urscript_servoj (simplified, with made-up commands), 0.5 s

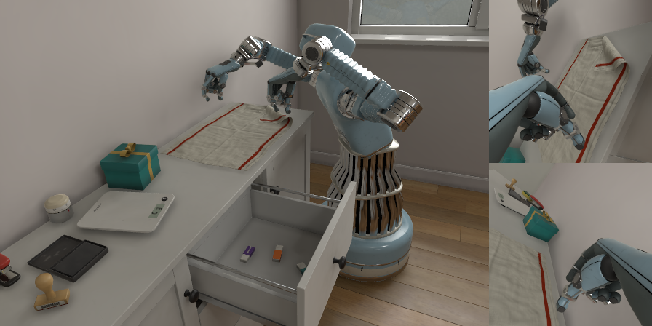R joints 129 64 -69 110 -113 67 -123, 668 24 360, 18 4 -98, 88 44 18, 17, tips 17 59 128, 16 114 127, 7 70 81, -9 63 71, -21 61 62. L joints -39 101 107 114 128 -79 -23, 451 249 367, 10 21 -97, -52 85 13, 17, tips 17 -58 128, 17 -113 127, 7 -69 81, -9 -62 71, -20 -61 61. Torso joints 94. Camera 698 1405 806, -8 -88 -48, -99 13 -7
right: servoj([2.2534, 1.1227, -1.1979, 1.9254, -1.9665, 1.1650, -2.1426])
right: rq_move(216)
right: set_thumb([0.017, 0.059, 0.128])
right: set_index([0.016, 0.114, 0.127])
right: set_middle([0.007, 0.070, 0.081])
right: set_ring([-0.009, 0.063, 0.071])
right: set_little([-0.021, 0.061, 0.062])
left: servoj([-0.6825, 1.7579, 1.8618, 1.9977, 2.2403, -1.3843, -0.3966])
left: rq_move(215)
left: set_thumb([0.017, -0.058, 0.128])
left: set_index([0.017, -0.113, 0.127])
left: set_middle([0.007, -0.069, 0.081])
left: set_ring([-0.009, -0.062, 0.071])
left: set_little([-0.020, -0.061, 0.061])
set_torso([0.094])

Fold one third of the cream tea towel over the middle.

right: servoj([2.1844, 1.1619, -1.1267, 1.9148, -1.6532, 1.0855, -2.3185])
right: rq_move(223)
right: set_thumb([0.016, 0.061, 0.127])
right: set_index([0.016, 0.115, 0.127])
right: set_middle([0.007, 0.068, 0.081])
right: set_little([-0.020, 0.061, 0.062])
left: servoj([-0.6709, 1.8722, 1.7227, 2.0875, 2.3860, -1.1359, -0.6898])
left: rq_move(224)
left: set_thumb([0.016, -0.062, 0.127])
left: set_index([0.016, -0.116, 0.127])
left: set_ring([-0.010, -0.063, 0.071])
left: set_little([-0.020, -0.061, 0.062])
